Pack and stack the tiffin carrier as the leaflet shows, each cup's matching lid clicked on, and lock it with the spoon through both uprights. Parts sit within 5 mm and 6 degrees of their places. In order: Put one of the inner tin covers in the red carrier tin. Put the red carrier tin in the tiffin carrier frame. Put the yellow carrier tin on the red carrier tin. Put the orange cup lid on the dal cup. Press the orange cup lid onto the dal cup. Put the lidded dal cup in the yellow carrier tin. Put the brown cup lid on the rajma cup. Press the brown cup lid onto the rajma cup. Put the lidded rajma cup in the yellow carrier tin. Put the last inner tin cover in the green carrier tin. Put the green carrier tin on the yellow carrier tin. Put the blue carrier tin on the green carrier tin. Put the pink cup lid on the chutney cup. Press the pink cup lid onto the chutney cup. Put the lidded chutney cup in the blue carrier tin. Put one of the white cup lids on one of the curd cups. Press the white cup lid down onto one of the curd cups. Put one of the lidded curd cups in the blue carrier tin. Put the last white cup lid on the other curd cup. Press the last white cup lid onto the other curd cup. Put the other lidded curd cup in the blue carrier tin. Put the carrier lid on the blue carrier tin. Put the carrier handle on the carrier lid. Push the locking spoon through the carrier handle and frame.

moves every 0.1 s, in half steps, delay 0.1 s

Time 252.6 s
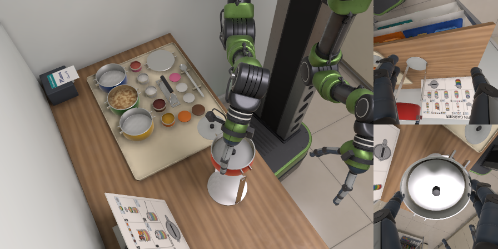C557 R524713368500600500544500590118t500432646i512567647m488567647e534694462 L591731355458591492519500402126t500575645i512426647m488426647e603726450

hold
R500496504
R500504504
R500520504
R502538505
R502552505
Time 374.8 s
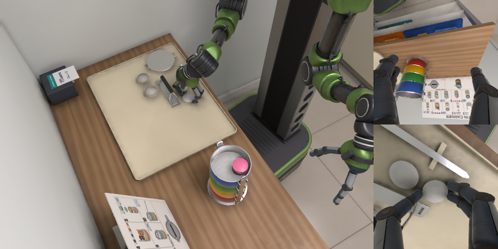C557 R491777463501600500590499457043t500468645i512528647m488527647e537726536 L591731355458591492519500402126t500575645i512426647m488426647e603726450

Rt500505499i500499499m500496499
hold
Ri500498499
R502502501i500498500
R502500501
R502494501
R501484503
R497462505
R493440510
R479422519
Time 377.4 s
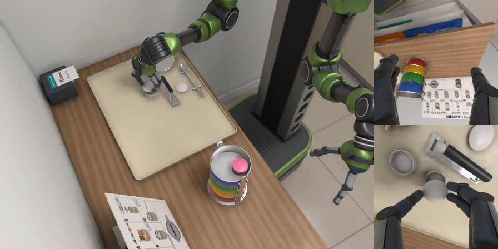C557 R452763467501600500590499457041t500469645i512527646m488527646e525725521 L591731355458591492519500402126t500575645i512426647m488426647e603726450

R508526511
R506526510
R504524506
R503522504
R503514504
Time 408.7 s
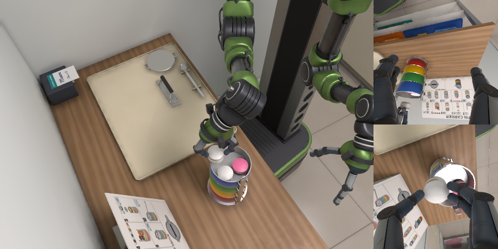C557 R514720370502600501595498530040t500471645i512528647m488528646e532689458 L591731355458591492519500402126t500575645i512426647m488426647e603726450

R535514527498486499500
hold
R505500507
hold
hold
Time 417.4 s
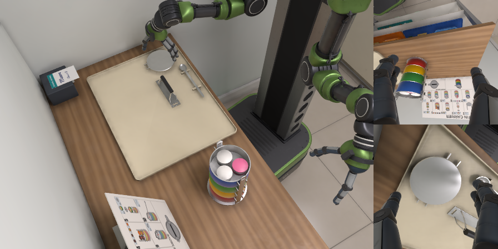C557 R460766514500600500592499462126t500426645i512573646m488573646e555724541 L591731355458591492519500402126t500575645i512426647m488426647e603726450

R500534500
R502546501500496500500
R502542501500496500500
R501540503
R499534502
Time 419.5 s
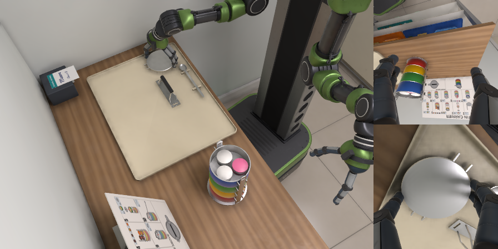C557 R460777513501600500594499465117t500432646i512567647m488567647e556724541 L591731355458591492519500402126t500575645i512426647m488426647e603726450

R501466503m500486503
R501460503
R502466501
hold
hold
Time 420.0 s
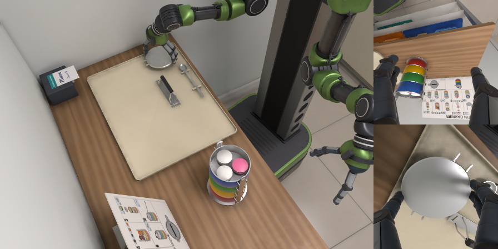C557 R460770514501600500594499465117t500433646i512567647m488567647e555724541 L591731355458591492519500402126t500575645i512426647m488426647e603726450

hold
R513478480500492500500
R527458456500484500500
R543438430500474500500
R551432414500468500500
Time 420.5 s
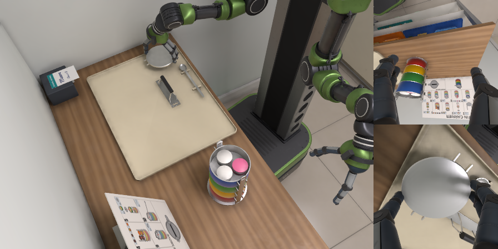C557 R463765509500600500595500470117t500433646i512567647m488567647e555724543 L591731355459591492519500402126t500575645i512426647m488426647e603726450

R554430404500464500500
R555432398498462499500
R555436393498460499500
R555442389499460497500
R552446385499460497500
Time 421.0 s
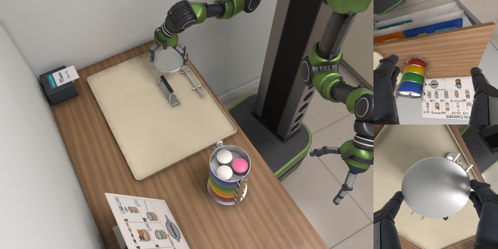C557 R473752489500600500600500494117t500433646i512567647m488567647e549724546 L591731355459591492519500402126t500575645i512426647m488426647e603726450

R553450383499460497500
R551452383498462499500
R551452383498462499500
R551452383498464499500
R551452383498464499500
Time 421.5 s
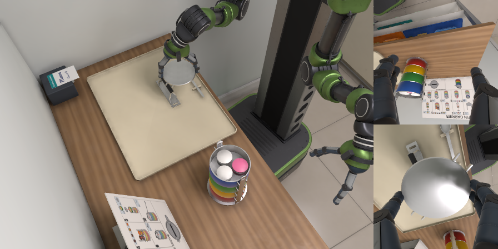C557 R484741464500600501597500524117t500433646i512567647m488567647e537726535 L591731355459591492519500402126t500575645i512426647m488426647e603726450

R551452383498464499500
R553450383498466499500
R552450385498466499500
R554450386499468497500
R553450388498468499500
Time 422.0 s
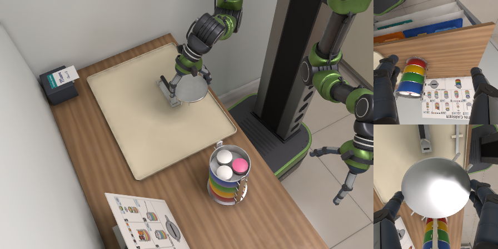C557 R494731437500600500587500548117t500433646i512567647m488567647e530724514 L591731355459591492519500402126t500575645i512426647m488426647e603726450

R554450386498470499500
R556452387498470499500
R556454387498468499500
R557460385498468499500
R555468384498466499500
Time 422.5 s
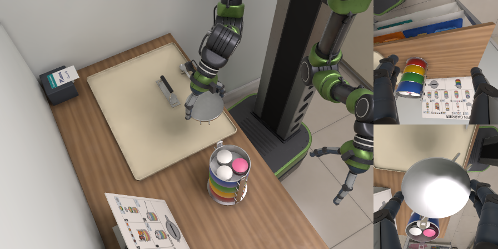C557 R507720409500600501572499570117t500433646i512567647m488567647e530714487 L591731355459591492519500402126t500575645i512426647m488426647e603726450

R556478383498464499500
R554490382498462499500
R552504381496462498500
R549518383496462498500
R541528398496466500500
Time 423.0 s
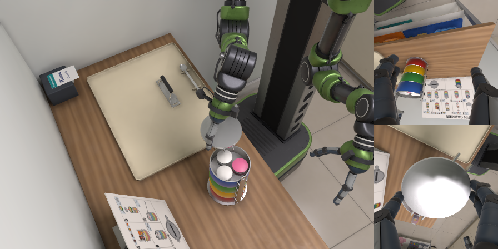C557 R517717385500600501552499585117t500433646i512567647m488567647e531705473 L591731355459591492519500402126t500575645i512426647m488426647e603726450

R530530419497470501500
R518522453
R507512479
R501504498496498498500
hold
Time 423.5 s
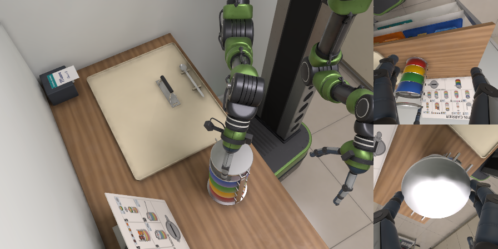C557 R523722368500600501535499594117t500433646i512567647m488567647e533697465 L591731355458591492519500402126t500575645i512426647m488426647e603726450

hold
R498514504
R498530504
R498542504
R500542504
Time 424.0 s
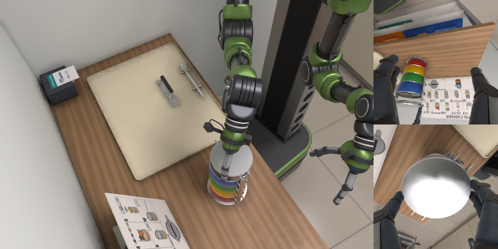C557 R523725368501600500535500594117t500433646i512567647m488567647e533698466 L591731355458591492519500402126t500575645i512426647m488426647e603726450

R501536503
R501528503
R501516503
hold
hold
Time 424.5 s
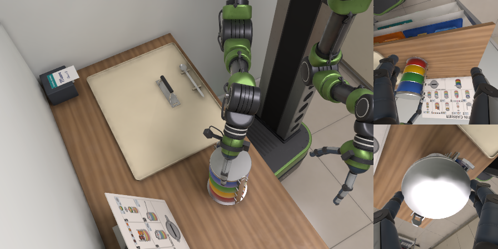C557 R523732368501600500535500594117t500433646i512567647m488567647e533700468 L591731355458591492519500402126t500575645i512426647m488426647e603726450

Rt500510502i500491502m500489502
Rt500503501i500497501m500496501
Rt500499500i500501500m500501500
Rt500498500i500502500m500502500
Rt500497500i500503500m500503500
Rt500496500i500504500m500504500
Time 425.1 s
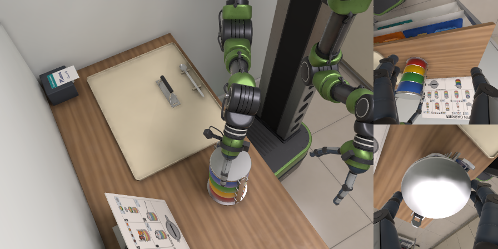C557 R523733368501600500535500594123t500430645i512569646m488570646e533700468 L591731355458591492519500402126t500575645i512426647m488426647e603726450

Rt500495500i500505500m500504500
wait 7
R501496503
R500482504
R500466504500502500500t500505500i500495500m500495500
R496462512500508500500t500513500i500487500m500487500
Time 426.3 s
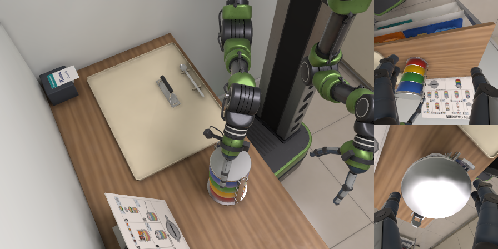C557 R523732368501600500535500594126t500425645i512574646m488574646e533700468 L591731355458591492519500402126t500575645i512426647m488426647e603726450

R492466520500514500500m500487500
R485474537500518500500t500512500i500489500m500488500
R478480552500520500500t500512500i500488500m500488500
R470488568502520501500t500512500i500488500m500487500
R466494579502520501500t500512500i500488500m500488500
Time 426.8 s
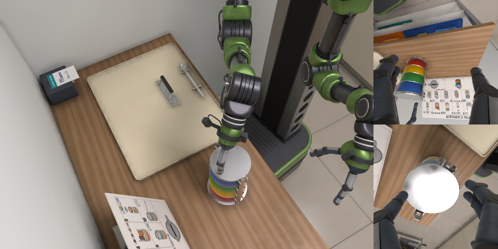C557 R520725374501600499545500589095t500443646i512556647m488555646e532703471 L591731355458591492519500402126t500575645i512426647m488426647e603726450

R462500586502518501500t500512500i500488500m500488500
R461504588500516500500t500512500i500488500m500488500
R459508589500516500500t500512500i500488500m500488500
R457512588502516501500t500512500i500488500m500488500
R457514588502514501500t500512500i500488500m500489500
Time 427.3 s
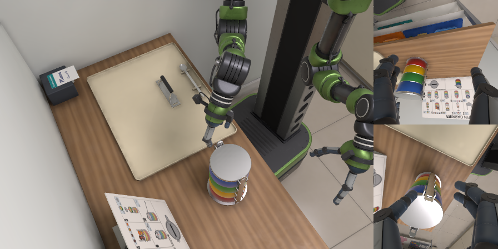C557 R513726391501600499556500583064t500459646i512540647m488539646e530711482 L591731355458591492519500402126t500575645i512426647m488426647e603726450

R456516585502514501500t500503500i500497500m500497500
R457518584500514500500t500510498i500492499m500492499
R457520584500514500500t500502500i500499500m500499500
R456522585502512501500t500510498i500492499m500493499
R456524585502512501500t500499501i500499501m500500501
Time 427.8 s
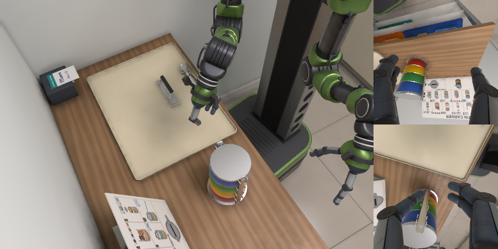C557 R503730411500600499566500576040t500472645i512529646m488528646e528720499 L591731355458591492519500402126t500575645i512426647m488426647e603726450

R455526583502512501500i500499500
R456528581500512500500
R454530580500512500500
R453530582500512500500
R453532579500512500500
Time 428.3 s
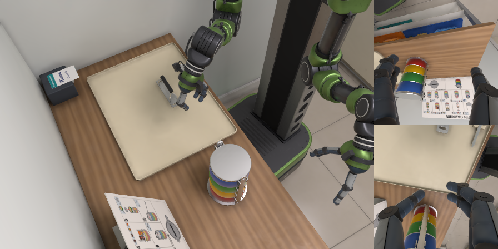C557 R493736429500600499572500569040t500471646i512528646m488528647e529724514 L591731355458591492519500402126t500575645i512426647m488426647e603726450

R453534579502512501500
R453534577502512501500
R453536577502514501500
R453536577500514500500
R453536577499514502500
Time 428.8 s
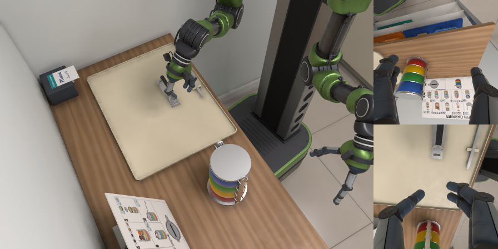C557 R484743444501600500578500563040t500471646i512528646m488528647e532726525 L591731355458591492519500402126t500575645i512426647m488426647e603726450

R453536577499514502500
R455534578499516502500
R456532576502516501500
R460530574502516501500
R467524564502514501500
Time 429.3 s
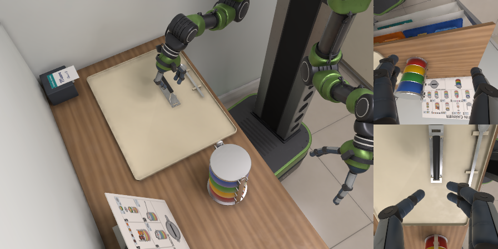C557 R473751463500600499585500553040t500471646i512528646m488528647e538726536 L591731355458591492519500402126t500575645i512426647m488426647e603726450

R475518552500510500500
R487510534499506502500
hold
hold
hold
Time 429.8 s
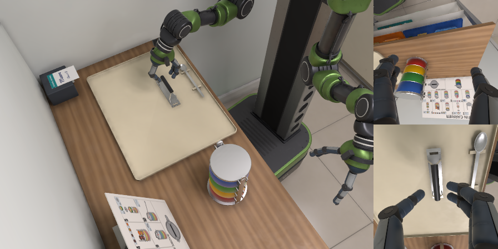C557 R469755471500600499588500548040t500471646i512528646m488528647e541726539 L591731355458591492519500402126t500575645i512426647m488426647e603726450

hold
R501520503
R501540503503500499500
R501554503
R502550501
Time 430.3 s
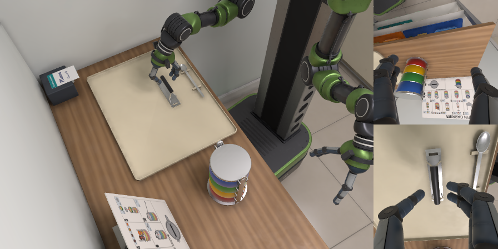C557 R469759471500600500588500548040t500471646i512528646m488528647e542726539 L591731355458591492519500402126t500575645i512426647m488426647e603726450

R502534501
hold
hold
Rt500505500i500496500m500495500
Ri500495500m500494500
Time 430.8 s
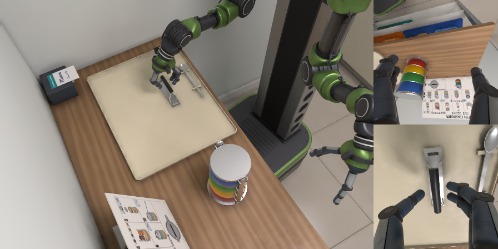C557 R469765471500600501588499547040t500471646i512528646m488528647e543726540 L591731355459591492519500402126t500575645i512426647m488426647e603726450

Rt500506500
Rt500506500i500495500m500494500
Rt500506500i500495500m500494500
Rt500506500m500494500
Rt500506499i500495500m500494499
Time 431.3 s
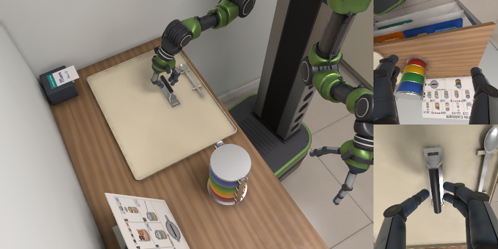C557 R469765471500600501588499547021t500481646i512520646m488519647e543726540 L591731355459591492519500402126t500575645i512426647m488426647e603726450

Rt500506499i500495500m500494499
Rt500505500m500494500
Rt500499500i500495500m500495500
Rt500499500i500495500m500501500
Ri500495500m500501499
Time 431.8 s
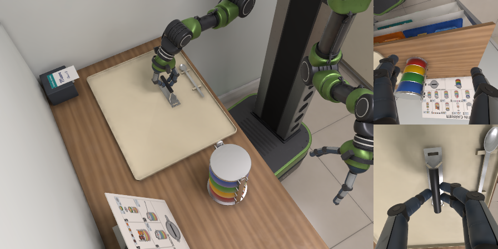C557 R469765471500600501588499548013t500484646i512515647m488514647e543726540 L591731355458591492519500402126t500575645i512426647m488426647e603726450

Rt500502499i500500499m500497499
Rt500506498i500498499m500494499
Rt500509497i500496498m500492498
Ri500495498
hold
R501496503
R501490503
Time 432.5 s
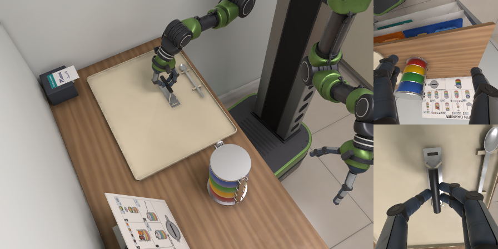C557 R469765471500600501588499548011t500485645i512513646m488513647e543726540 L591731355459591492519500402126t500575645i512426647m488426647e603726450

R502480501
R502470501
R502460501
R501458503
R499468502
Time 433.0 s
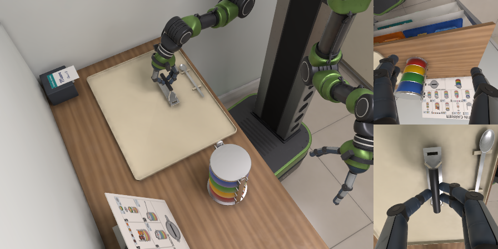C557 R469760471500600501588499548011t500485645i512514646m488513647e542726540 L591731355459591492519500402126t500575645i512426647m488426647e603726450

hold
hold
hold
R515478480
R527458456
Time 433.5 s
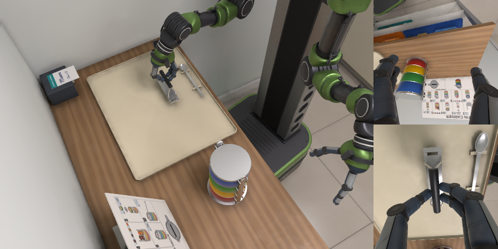C557 R469757471500600501588499547011t500485645i512514646m488513647e541726539 L591731355459591492519500402126t500575645i512426647m488426647e603726450

R541436429
R547426416
R553420410498500499500t500507498m500492497
R555418407
R557418408
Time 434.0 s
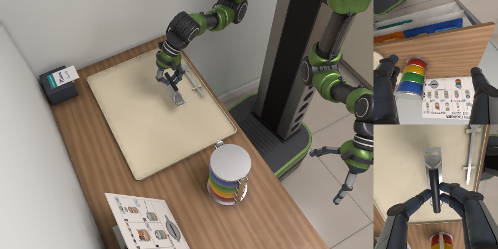C557 R477744457500600500588500547011t500485645i512514646m488513647e534726530 L591731355459591492519500402126t500575645i512426647m488426647e603726450

R557418408
R556418409
R555420407
R555422407
R556422405
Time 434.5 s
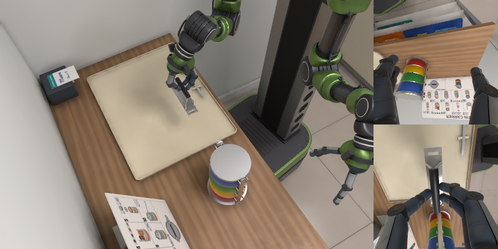C557 R488727436500600500588500547011t500485645i512514646m488513647e527723509 L591731355459591492519500402126t500575645i512426647m488426647e603726450

R558426404
R558428404
R559434402498498499500
R559438398
R561448394
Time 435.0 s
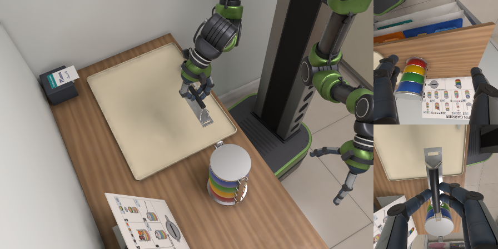C557 R500711413500600500588500548011t500485645i512514646m488513647e527713485 L591731355459591492519500402126t500575645i512426647m488426647e603726450

R562456392
R563470391
R564486389
R564506389
R560522392
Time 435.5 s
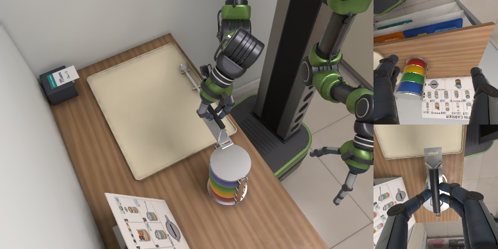C557 R514703389500600500588499548011t500485645i512514646m488513647e532699466 L591731355459591492519500402126t500575645i512426647m488426647e603726450

R552534408496500500500
R539536428
R524526458
R511512483
hold
